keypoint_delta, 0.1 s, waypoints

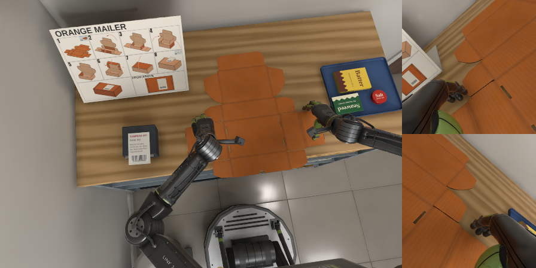R 425 992 294, -1 100 -8, -13 8 99, 96, tips 15 -15 121, 21 109 122, 3 106 125, -13 110 120, -28 108 100. L 35 993 243, 2 100 -8, 12 -8 -99, 96, tips 15 15 121, 21 -109 122, 5 -106 125, -13 -110 120, -28 -107 100. Base. Camera 1026, 1 97 24, 100 -1 0

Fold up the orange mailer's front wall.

R500499501500498499500500499t500500500i500500500m500503499r500500501l500501500 L500499501500499499500499499t500500500i500499500m500498499r500500500l500500500 B500500500
